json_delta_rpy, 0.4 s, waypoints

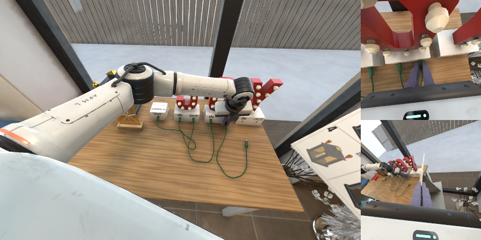R 461 -522 302, 54 68 -50, 47 -73 -49, 3. L 589 -37 37, 35 -3 -94, 29 -95 14, 13. Base. Head 21 48. Camera 142 29 489, 62 25 -74, 37 -93 0

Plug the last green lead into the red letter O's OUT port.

{"right": {"position": {"x": 0.9, "y": 0.3, "z": 0.2}, "rotation": {"roll": 0.2, "pitch": 0.2, "yaw": 0.0}, "grip": 0.00}, "left": {"position": {"x": -3.0, "y": -1.2, "z": -0.2}, "rotation": {"roll": 0.1, "pitch": -1.1, "yaw": 0.2}, "grip": 0.00}, "base": {"forward": 0.5, "left": 0.0, "turn_left": 0.0}}
